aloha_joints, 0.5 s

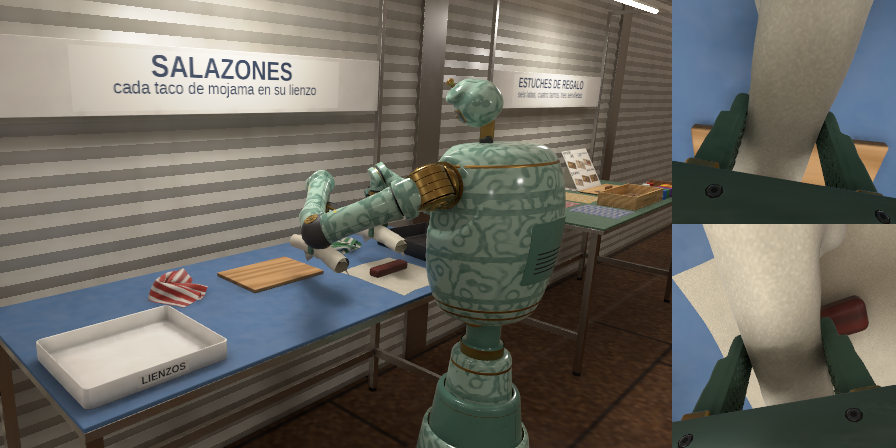R joints 57 7 -39 82 145 165 155, 512 -92 138, 0 0 -100, -11 -99 0, 50. L joints 60 35 -52 97 116 -139 -85, 487 214 139, 1 0 -100, 10 100 0, 50. Torso joints 403. Base. Camera -789 1364 643, 70 -67 -24, -69 -73 2
[1.054, 0.610, -0.900, 1.686, 2.027, -2.423, -1.482, 0.45, 0.987, 0.121, -0.686, 1.426, 2.523, 2.875, 2.698, 0.45, 0.403, 0.000, 0.000, 0.000]

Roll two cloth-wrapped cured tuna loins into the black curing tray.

[1.057, 0.611, -0.903, 1.687, 2.032, -2.424, -1.477, 0.42, 0.988, 0.124, -0.688, 1.430, 2.525, 2.879, 2.698, 0.42, 0.403, 0.000, -0.030, 0.001]
